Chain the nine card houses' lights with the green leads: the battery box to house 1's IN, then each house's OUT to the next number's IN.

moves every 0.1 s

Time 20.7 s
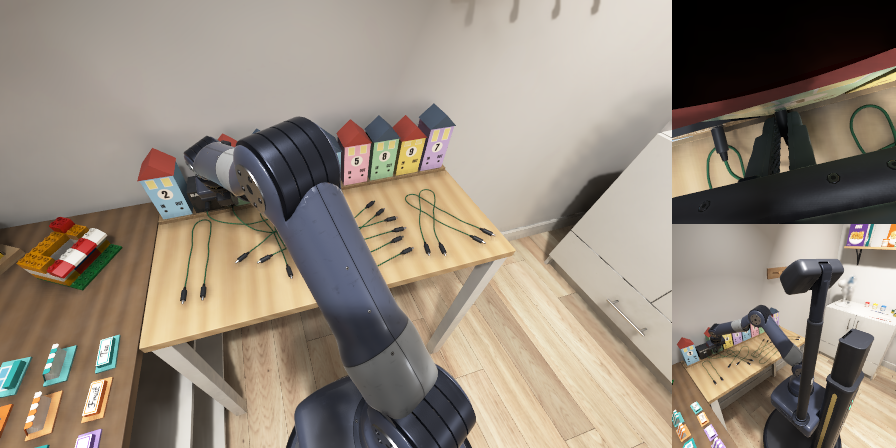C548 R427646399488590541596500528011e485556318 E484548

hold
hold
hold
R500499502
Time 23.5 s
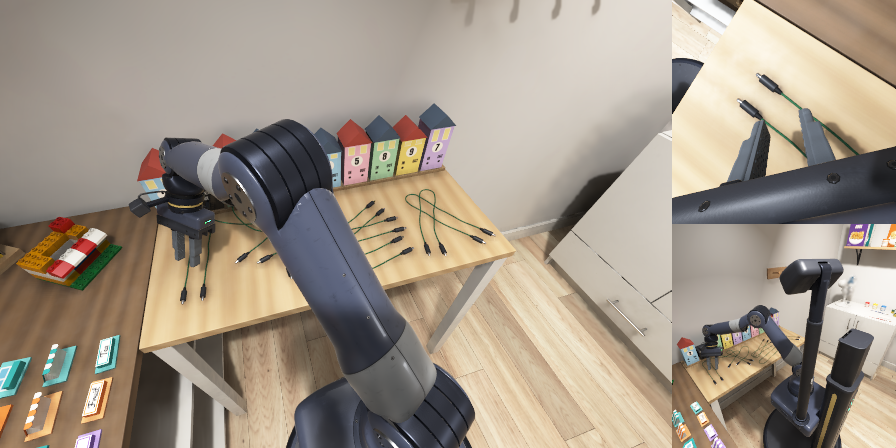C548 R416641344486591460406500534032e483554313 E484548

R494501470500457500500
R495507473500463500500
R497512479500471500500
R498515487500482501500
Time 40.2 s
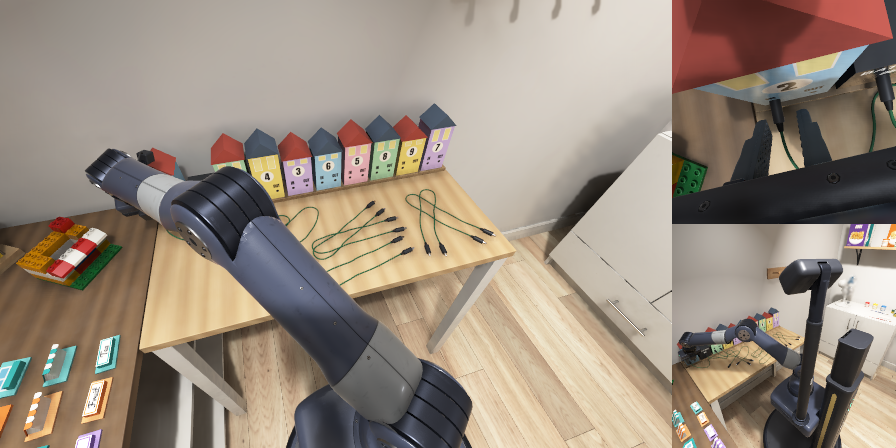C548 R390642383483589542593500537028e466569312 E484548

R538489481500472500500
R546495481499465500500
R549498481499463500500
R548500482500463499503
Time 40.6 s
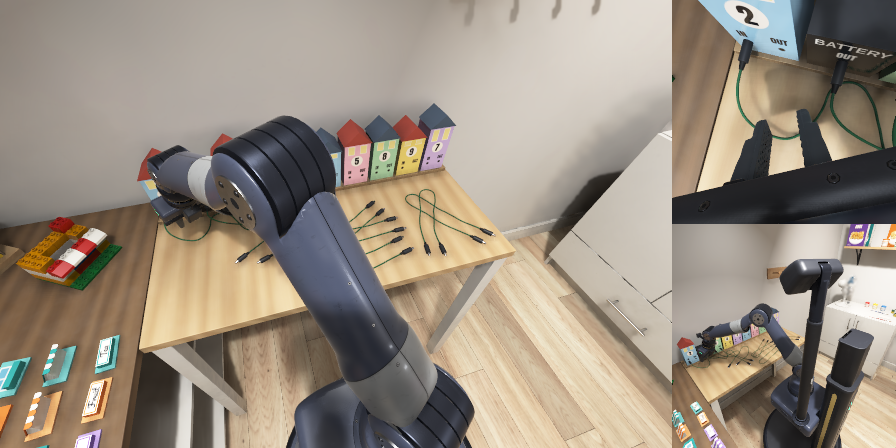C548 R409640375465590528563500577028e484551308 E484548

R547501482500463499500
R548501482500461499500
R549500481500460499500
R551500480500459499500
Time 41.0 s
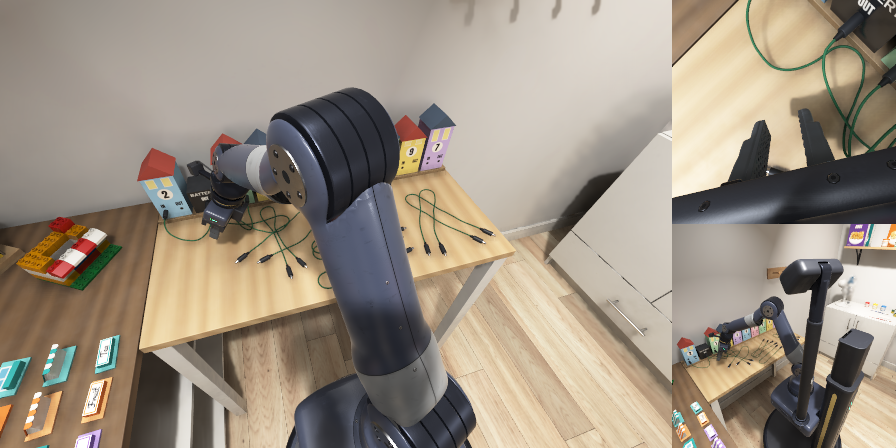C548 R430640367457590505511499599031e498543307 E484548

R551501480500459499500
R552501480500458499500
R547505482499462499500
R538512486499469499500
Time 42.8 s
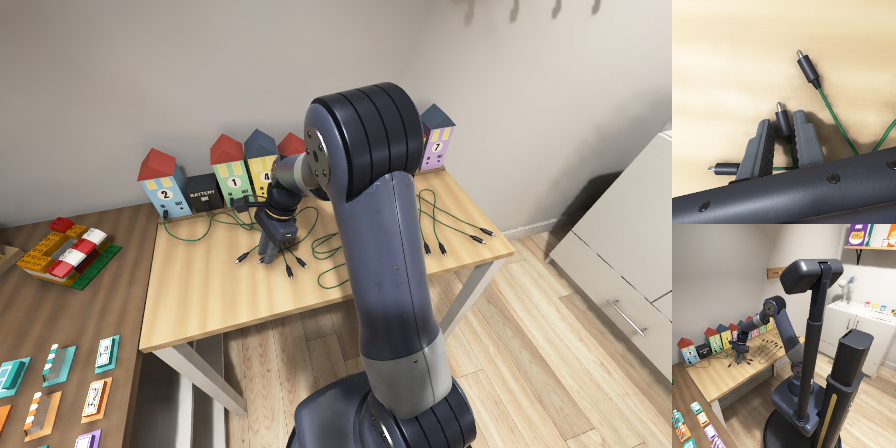C548 R455653357466591475441500581022e504545314 E484548

hold
R501501499
R501500499500500500478
hold
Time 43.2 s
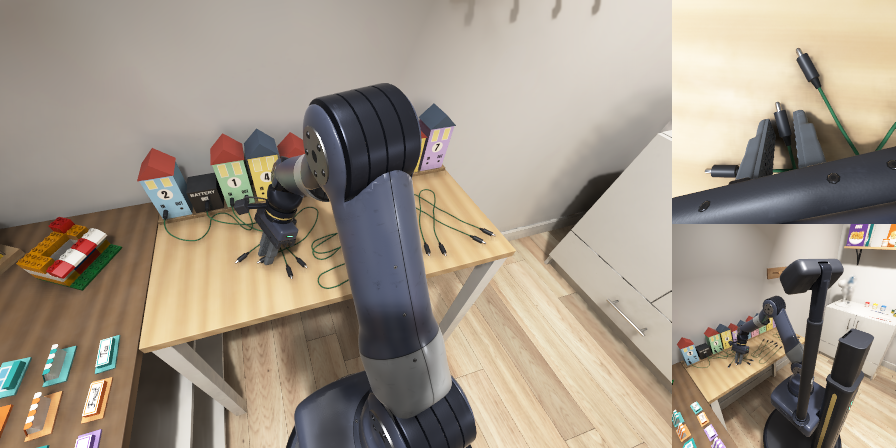C548 R455654357466591475441500581019e504545315 E484548

hold
hold
hold
hold
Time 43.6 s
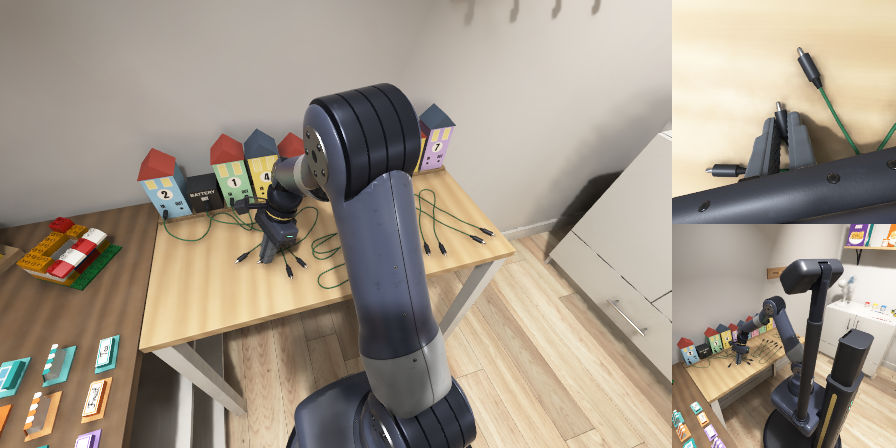C548 R455654357466591475441500581011e504545315 E484548

R500494500
R500486500
R498475500500502500500
R494469502500506500500
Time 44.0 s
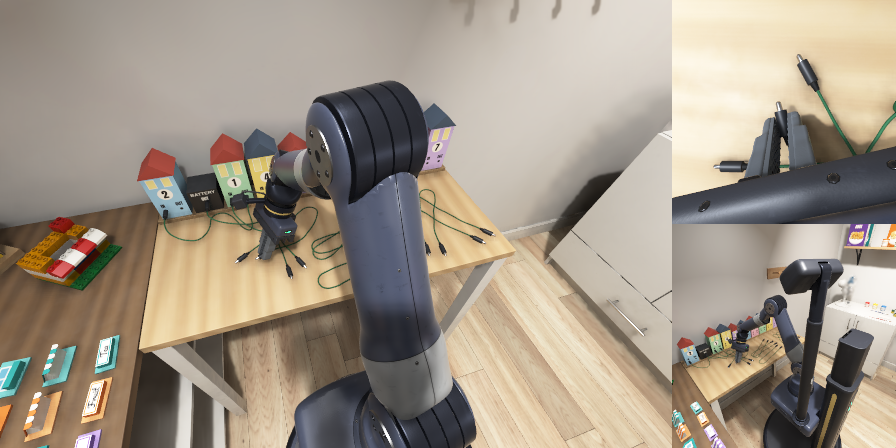C548 R455649357466591475442500582011e505543312 E484548

R484473507500516500500
R473482512500526500500
R463490517500535500500
R458495519500541501500
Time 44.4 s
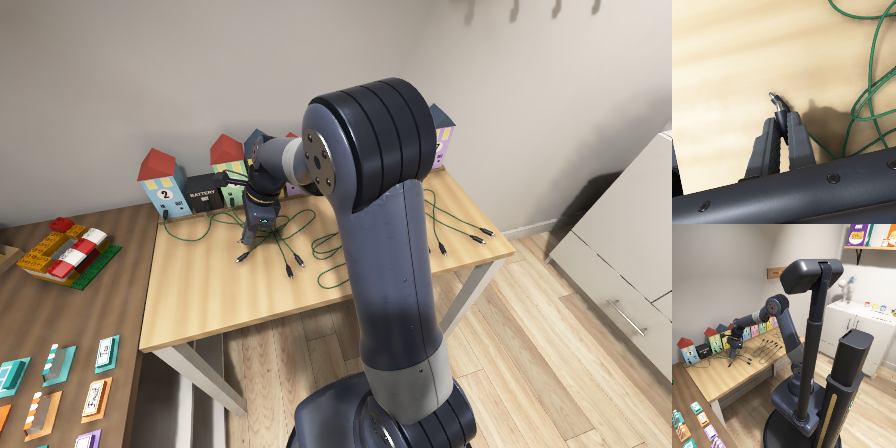C548 R446641361461591486467500594011e504541307 E484548

R455497520500544501500
R455497520500544500500
R458498519500541500500
R459497518500540501500
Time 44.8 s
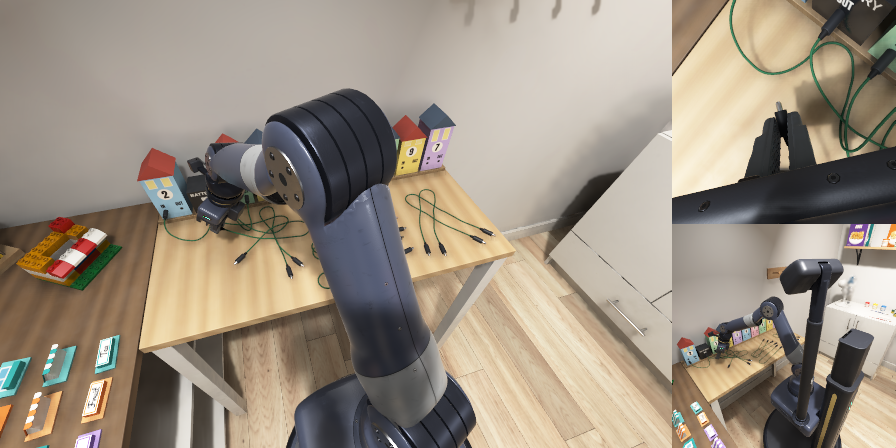C548 R424639371462591515538500593011e495544306 E484548

R462497518500538501500
R461498518500538500500
R462499517500538500500
R463501517501537500500
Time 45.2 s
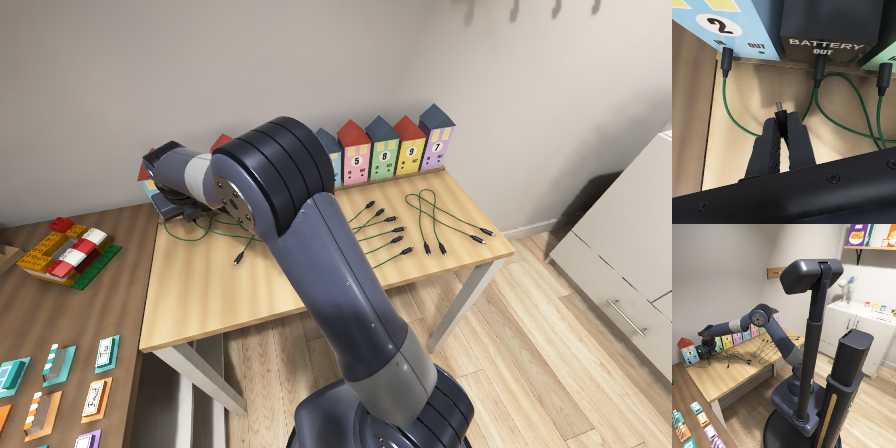C548 R407639379476591534582500558011e481552308 E484548

R470505516501531501500
R480512512500521501500
R490514508500510501500
R496512505
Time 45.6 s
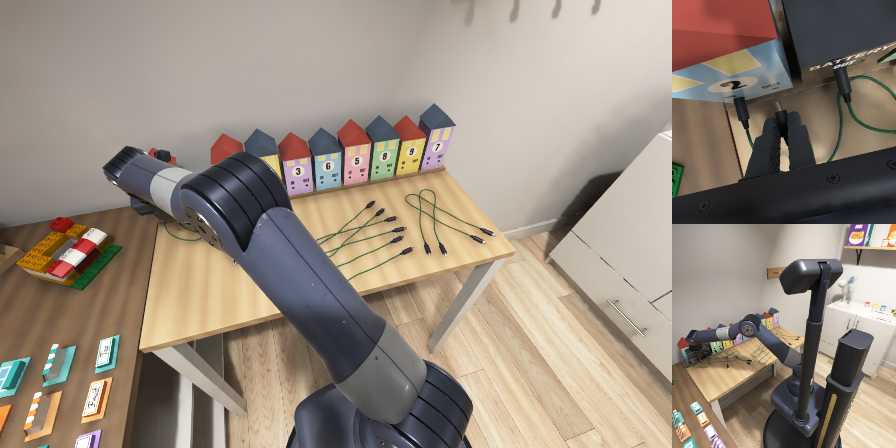C548 R398643384488591540596500528011e470564312 E484548

R499508502500501500500
hold
hold
hold
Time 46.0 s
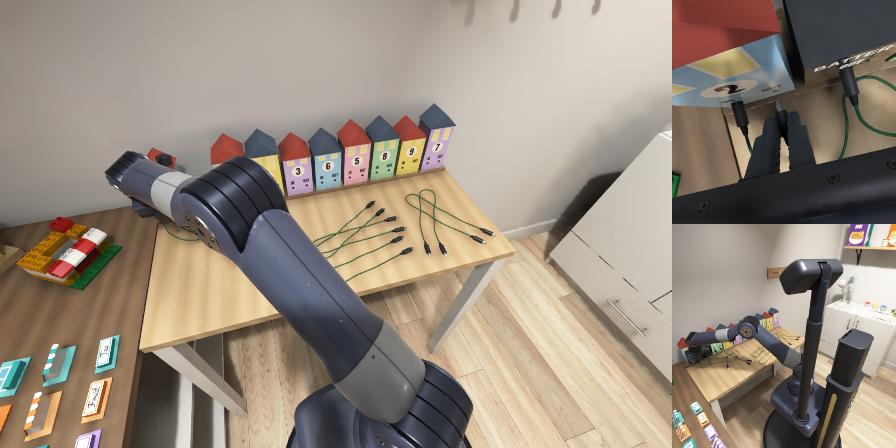C548 R397646385488591540596500528011e469566313 E484548

R500499503502500501500
R500499507503500501500
R499500509
R499499509501500500500
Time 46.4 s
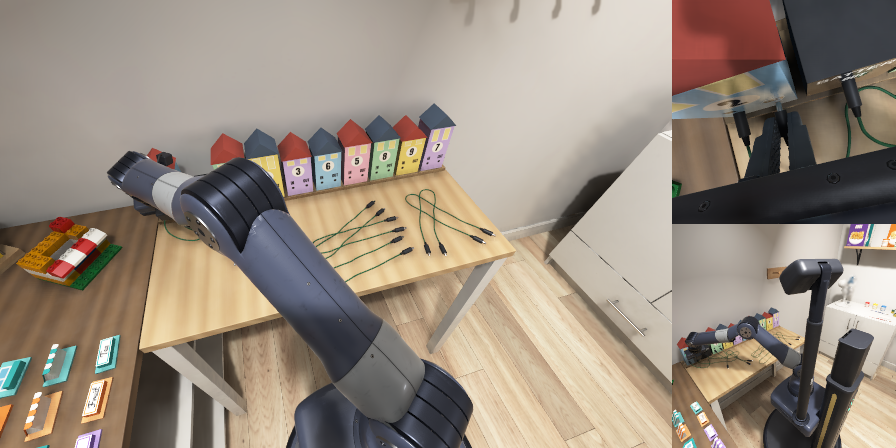C548 R396646388488590542596500528011e468567314 E484548

R498499509
R498499511501500501500
R498499510
hold
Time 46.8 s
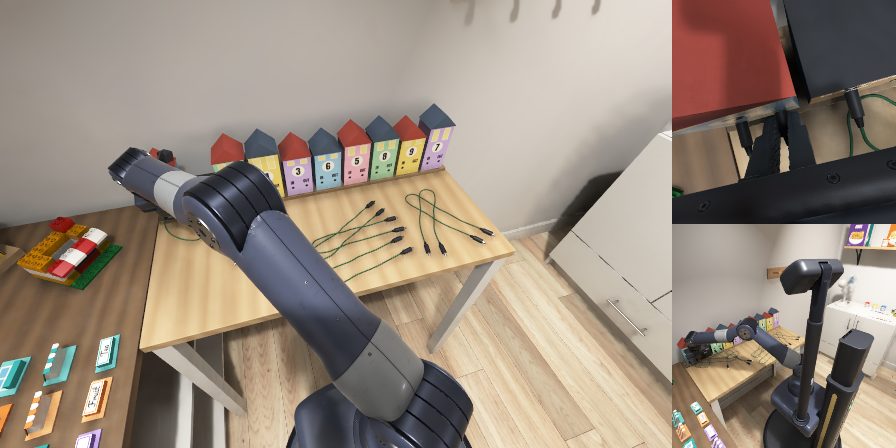C548 R396646390488590542596500527011e467569316 E484548

hold
R500499502
R501499500501500501513
R501499499
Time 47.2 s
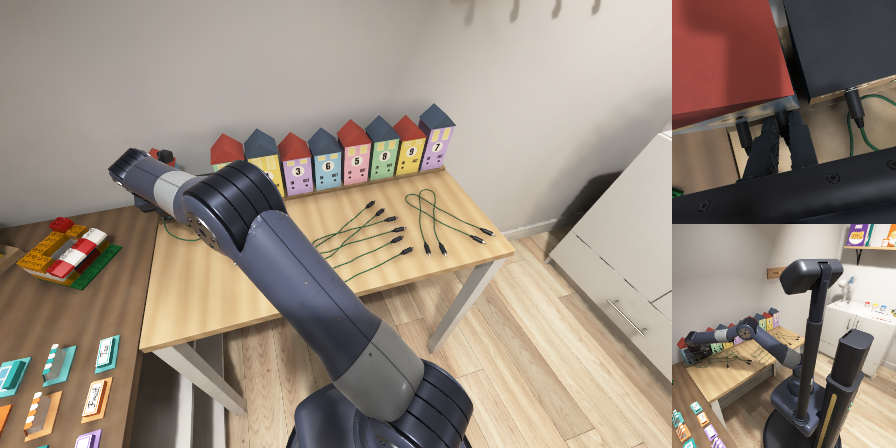C548 R396646390488590543596500527018e468569315 E484548

hold
hold
R501498499
R502494496500499500500
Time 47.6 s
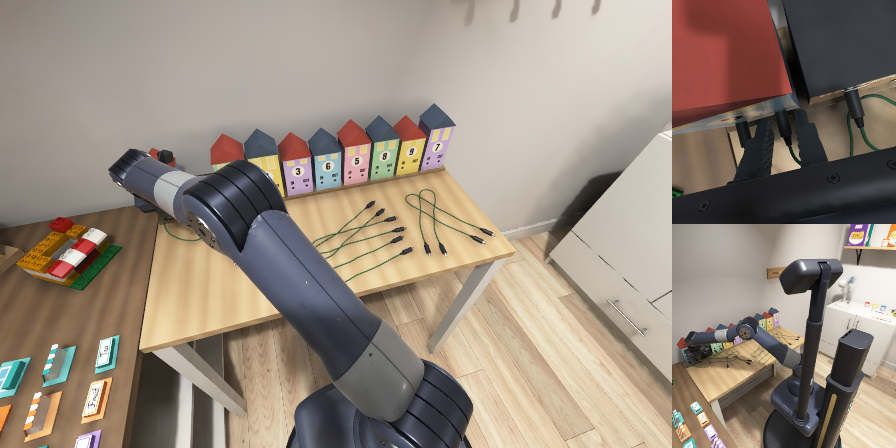C548 R396646390488589543596500528024e468568315 E484548

R504489493500497500504
R509485489501489500500
R514485485500480500500
R519490484500469500500
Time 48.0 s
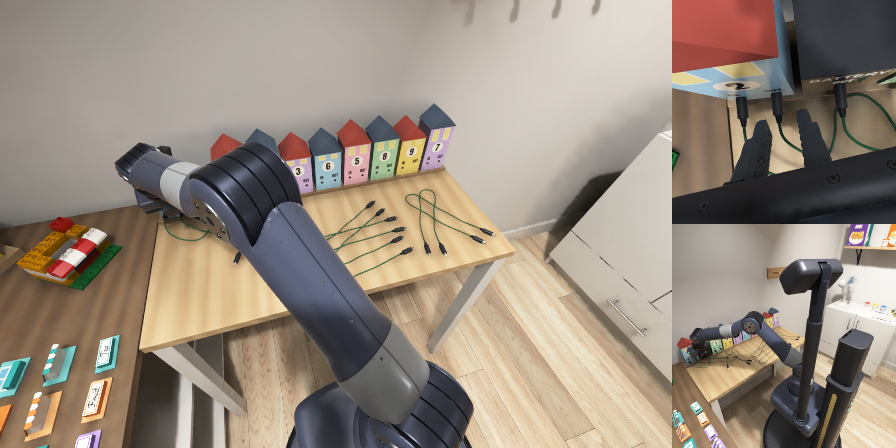C548 R400640384478589539588500548028e474560312 E484548

R521497484500461500500
R522499485500458500500
R522499485500458500500
R522499485500457499500
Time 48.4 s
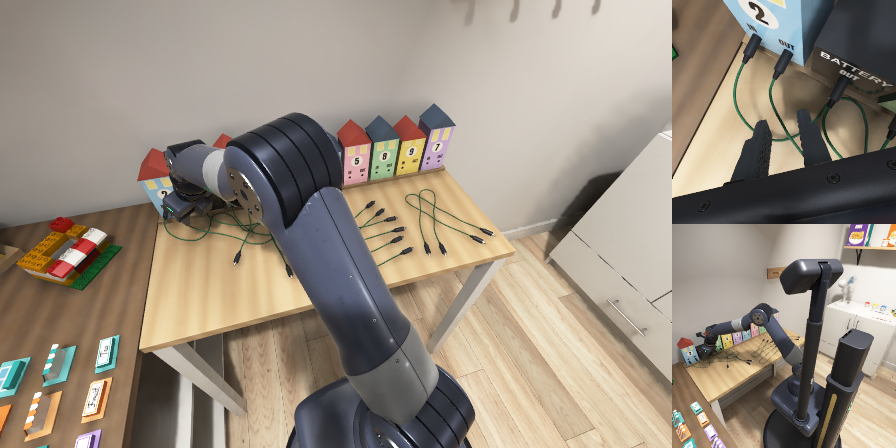C548 R408640379461590522550500587028e485552311 E484548

R523499485500456499503
R523500485500456500500
R523500484500455500500
R523500484500455499500
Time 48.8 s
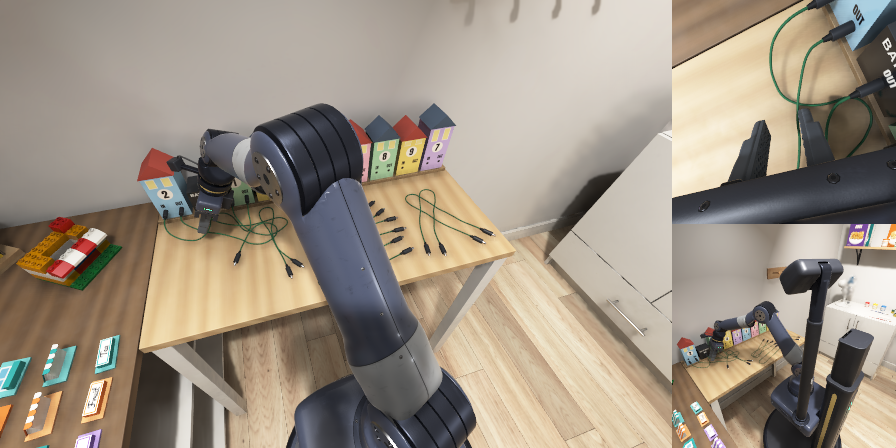C548 R419640371457590491479500598031e491551315 E484548

R524500484500455499500
R524500484500455500500
R523500485501456500500
R523500485501456499500
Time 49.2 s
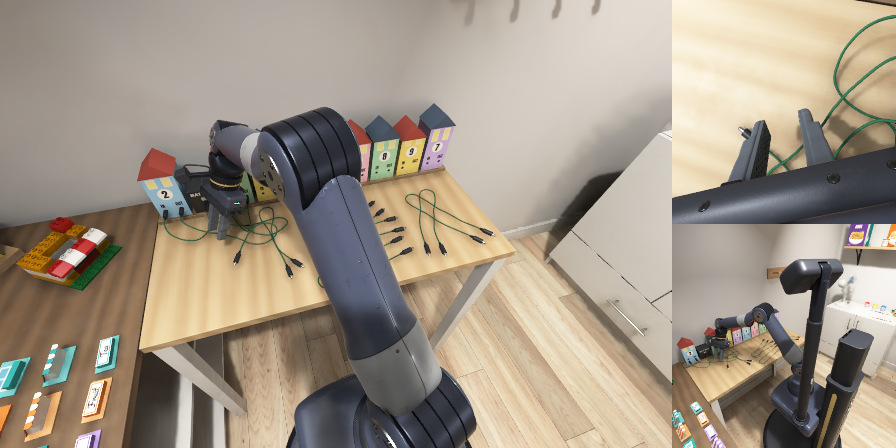C548 R429640365472590467423499564031e491554320 E484548

R523501484501456499500
R521505486501461500500
R518510488500466500500
R513514492500477499500
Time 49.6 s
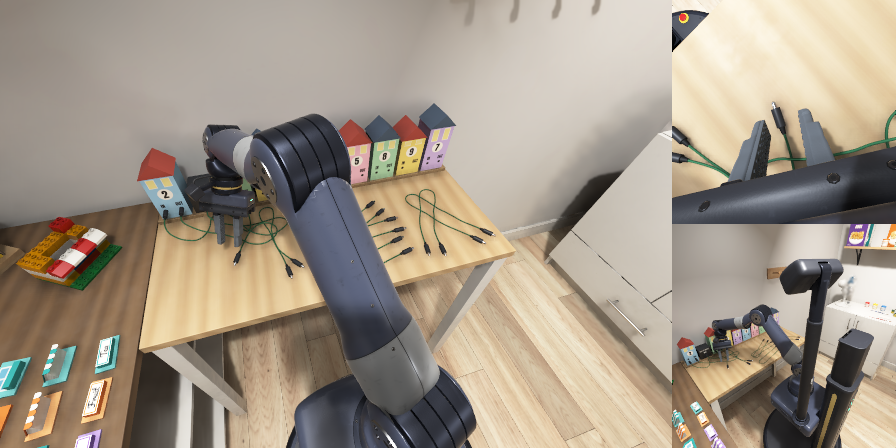C548 R437643359494590458401500514031e488557321 E484548

R507516495500487499500
R503511498
hold
hold
R501499499
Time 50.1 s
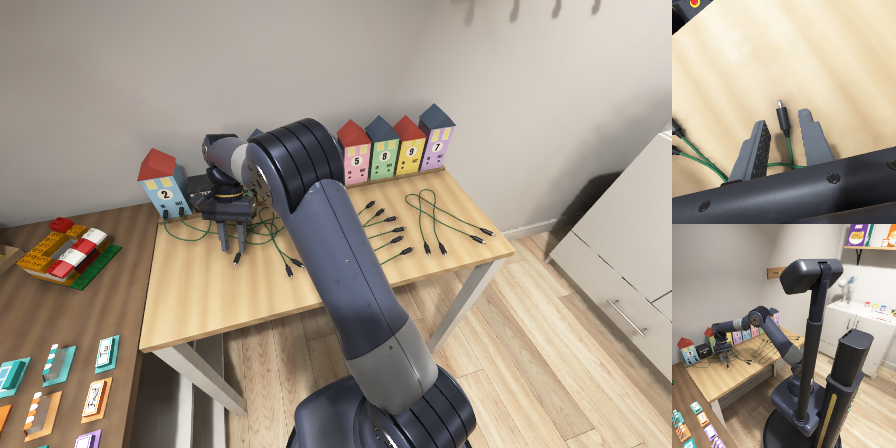C548 R438647359497590457400500507031e486559322 E484548

R501500499500500500491
R502503498500501500500
R503507497501503501500
R503510497501503501500
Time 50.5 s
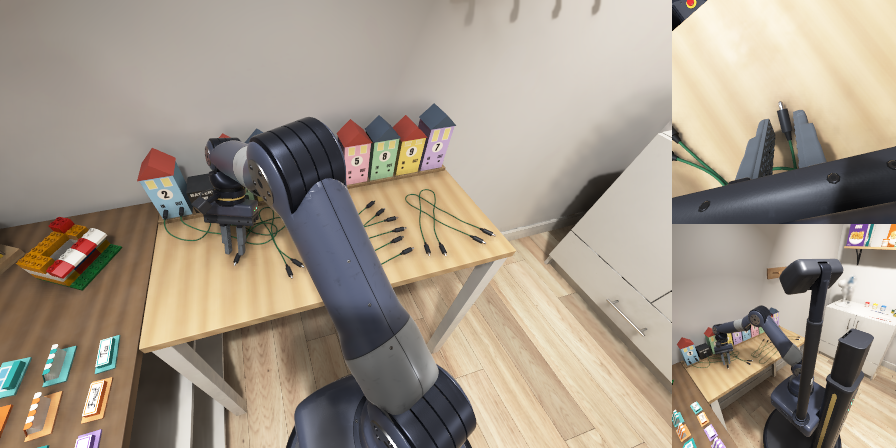C548 R438650358496591458400500510022e487558322 E484548

R502512498500502500500
R501511499
R501508499
R501504499
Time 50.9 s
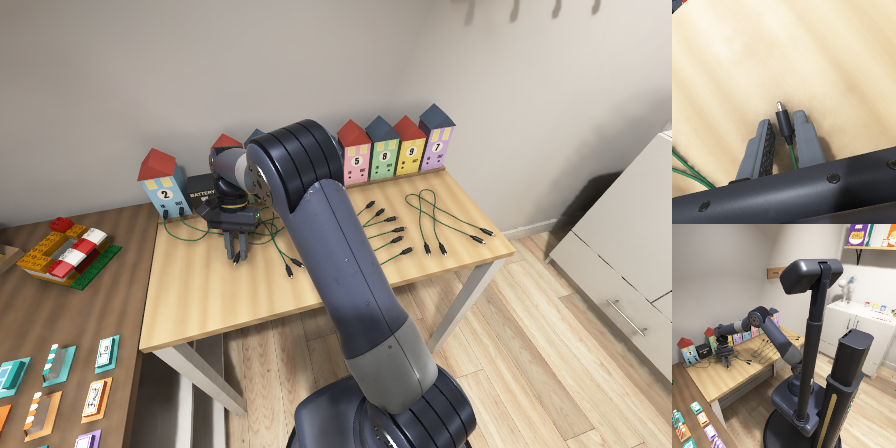C548 R438654358495591458401500511022e486559323 E484548

hold
R501500500500500500478
hold
hold
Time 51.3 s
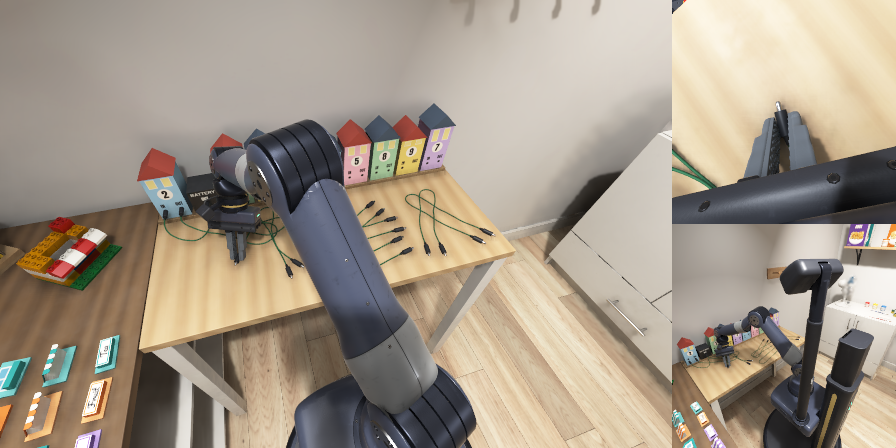C548 R439654358496591458401500511011e486560323 E484548

hold
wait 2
R500494499
R500487499
R502476500500502500500
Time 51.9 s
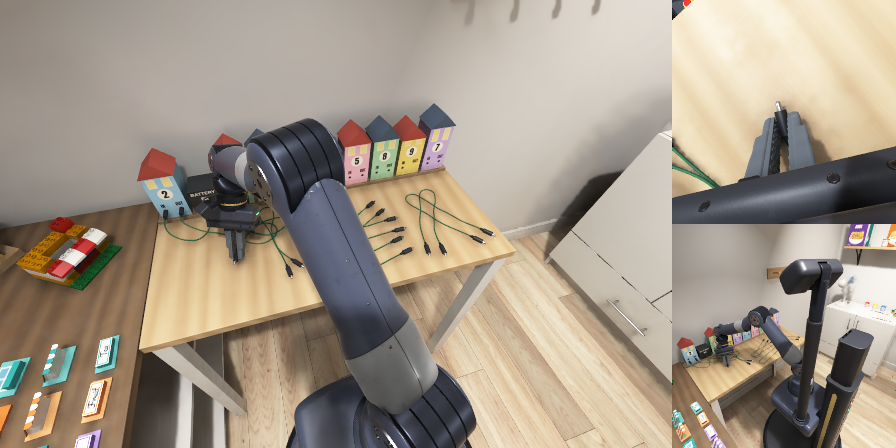C548 R438652358495591458401500511011e487559323 E484548

R504470502500505500500
R507472508500514500500
R510480514500523500500
R514489519500532500500
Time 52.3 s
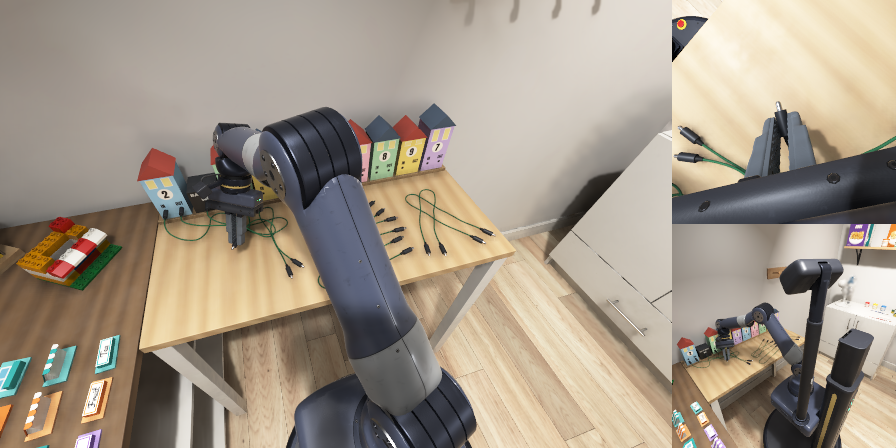C548 R440642360489591459403500526011e492554321 E484548

R517495522500539500500
R518498524500541501500
R518498525500542501500
R518498525500542500500
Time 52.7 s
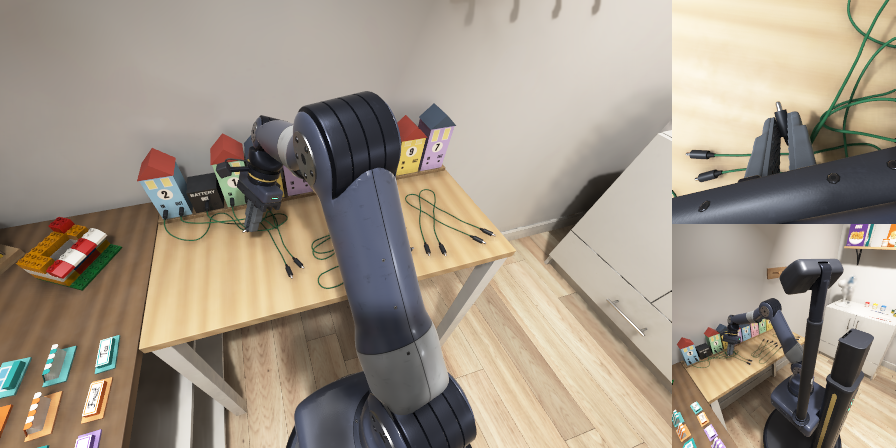C548 R448640371466590474439500580011e502548319 E484548

R518498524500542499500
R518498524500542500500
R518497524500542500500
R518497524500542500500
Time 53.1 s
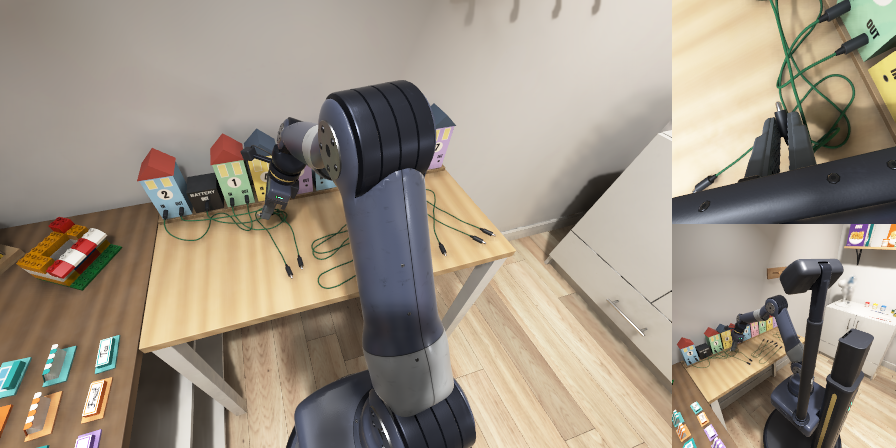C548 R455639382457590499498500600011e508544315 E484548

R518498524500542499500
R518498525500543499500
R518498525500543500500
R518498524500542500500
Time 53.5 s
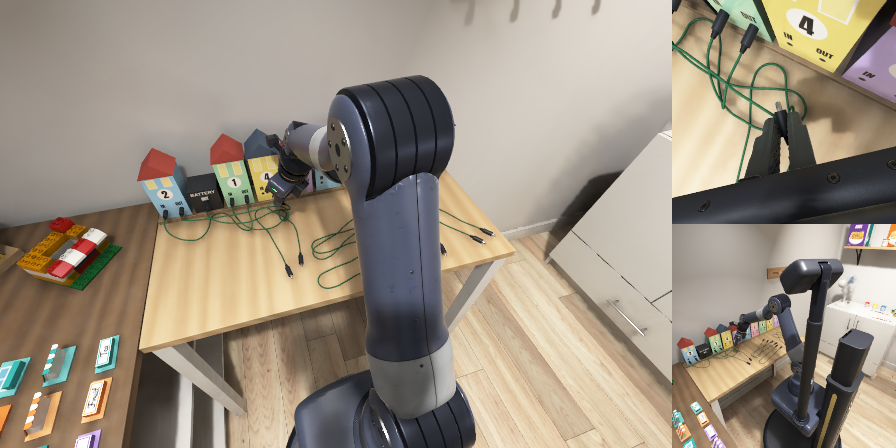C548 R463639393465591524557500582011e510542311 E484548

R517499524500542500500
R515501522500538500500
R513505520500533500500
R509510515500523500500
